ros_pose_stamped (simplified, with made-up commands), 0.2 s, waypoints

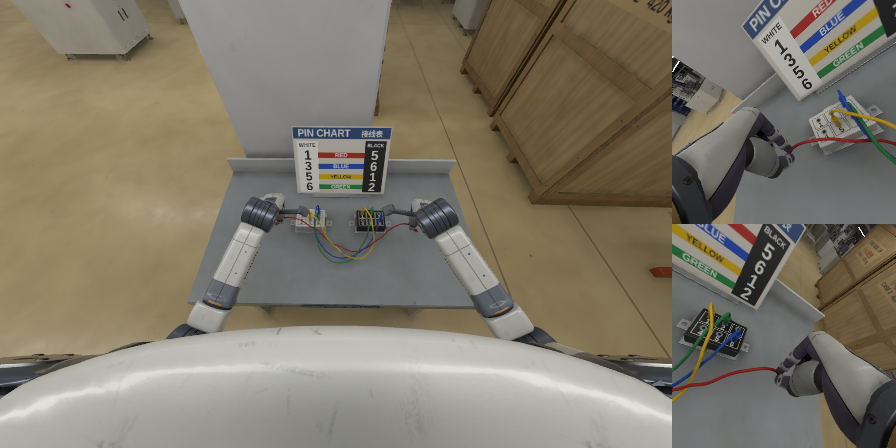R 496 -241 145, 0 -5 -100, 96 -26 2, 0, tips 13 39 125, 17 53 126, 7 44 68, -10 41 60, -22 40 54. L 544 184 118, 8 4 -100, -99 -9 -8, 0, tips 14 -34 124, 17 -49 125, 6 -44 68, -10 -42 60, -21 -40 55. Base. Head 0 58. Camera 119 0 750, 53 0 -85, 0 -100 0
right_pose: {position: {x: 0.4963, y: -0.2407, z: 0.1449}, orientation: {x: 0.795, y: 0.607, z: -0.013, w: 0.020}}
right_gripper: {position: 0.0000}
right_thumb: {thumb_x: 0.0132, thumb_y: 0.0386, thumb_z: 0.1247}
right_index: {index_x: 0.0172, index_y: 0.0526, index_z: 0.1260}
right_middle: {middle_x: 0.0066, middle_y: 0.0441, middle_z: 0.0678}
right_ring: {ring_x: -0.0102, ring_y: 0.0413, ring_z: 0.0595}
right_little: {little_x: -0.0218, little_y: 0.0401, little_z: 0.0541}
left_pose: {position: {x: 0.5443, y: 0.1844, z: 0.1176}, orientation: {x: -0.738, y: 0.673, z: -0.013, w: 0.042}}
left_gripper: {position: 0.0000}
left_thumb: {thumb_x: 0.0140, thumb_y: -0.0336, thumb_z: 0.1241}
left_index: {index_x: 0.0170, index_y: -0.0488, index_z: 0.1248}
left_middle: {middle_x: 0.0064, middle_y: -0.0438, middle_z: 0.0678}
left_ring: {ring_x: -0.0099, ring_y: -0.0417, ring_z: 0.0600}
left_little: {little_x: -0.0211, little_y: -0.0400, little_z: 0.0545}
base: {forward: 0.0000, left: 0.0000, turn_left: 0.000}
head: {pan: 0.001, tilt: 1.011}

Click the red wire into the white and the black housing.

right_pose: {position: {x: 0.5462, y: -0.2007, z: 0.1649}, orientation: {x: 0.777, y: 0.614, z: 0.109, w: -0.084}}
right_thumb: {thumb_x: 0.0159, thumb_y: 0.0460, thumb_z: 0.1226}
right_index: {index_x: 0.0179, index_y: 0.0454, index_z: 0.1236}
right_middle: {middle_x: 0.0066, middle_y: 0.0441, middle_z: 0.0679}
right_ring: {ring_x: -0.0103, ring_y: 0.0414, ring_z: 0.0596}
right_little: {little_x: -0.0214, little_y: 0.0400, little_z: 0.0541}
left_pose: {position: {x: 0.5944, y: 0.1645, z: 0.1276}, orientation: {x: -0.740, y: 0.657, z: -0.123, w: -0.075}}
left_thumb: {thumb_x: 0.0152, thumb_y: -0.0397, thumb_z: 0.1224}
left_index: {index_x: 0.0180, index_y: -0.0430, index_z: 0.1228}
left_middle: {middle_x: 0.0064, middle_y: -0.0439, middle_z: 0.0674}
left_ring: {ring_x: -0.0104, ring_y: -0.0411, ring_z: 0.0592}
left_little: {little_x: -0.0209, little_y: -0.0402, little_z: 0.0540}
base: {forward: -0.0001, left: 0.0003, turn_left: -0.001}
head: {pan: -0.002, tilt: 1.010}
